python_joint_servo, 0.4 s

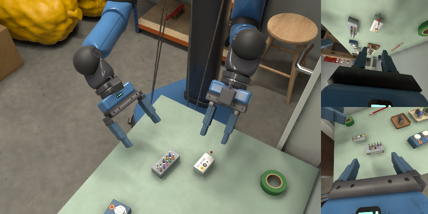R joints -23 32 67 45 -72 118, 608 167 84, 12 78 -62, 99 -15 0, 94. L joints 20 2 123 11 -80 -12, 547 342 126, 71 6 -70, -10 100 -1, 42. Torso joints 672. Camera 976 480 744, -53 -37 -76, -55 84 -2
right.servo_j([-0.395, 0.557, 1.172, 0.786, -1.257, 2.054])
right.gripper.move(0.094)
left.servo_j([0.351, 0.026, 2.146, 0.191, -1.402, -0.206])
left.gripper.move(0.042)
torso.move(0.672)

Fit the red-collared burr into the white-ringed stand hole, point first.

left.servo_j([0.352, 0.029, 2.157, 0.193, -1.416, -0.205])
left.gripper.move(0.050)
